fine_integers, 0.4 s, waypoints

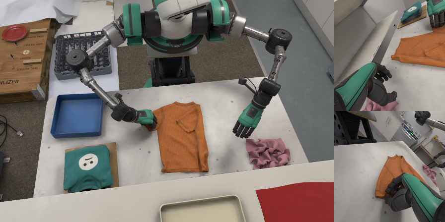R 486 -177 14, 0 2 -100, -30 95 2, 6, tips 16 40 121, 21 60 124, 4 63 124, -13 65 122, -28 67 109. L 608 229 128, 0 0 -100, -72 69 0, 40, tips 15 -19 124, 21 -74 125, 4 -74 126, -12 -75 122, -28 -77 109. Base. Camera 1097 -156 1093, -53 7 -85, 10 99 2
48622,-17705,1403,-4713,31015,305,630,1605,4038,12130,2099,5999,12368,401,6336,12396,-1275,6468,12194,-2784,6676,10928,60848,22941,12832,-12335,28864,-17,4011,1470,-1935,12398,2080,-7447,12543,372,-7445,12553,-1245,-7489,12153,-2761,-7681,10944,0,0,0

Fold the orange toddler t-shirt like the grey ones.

48483,-17367,1153,-4720,31020,275,0,1790,5801,11375,1992,4928,12070,402,5887,12302,-1276,6028,12197,-2784,6266,10928,60839,22951,12819,-12338,28867,-14,4036,1481,-1912,12399,2077,-7453,12540,375,-7451,12549,-1243,-7494,12150,-2754,-7644,10941,12,-4,-1
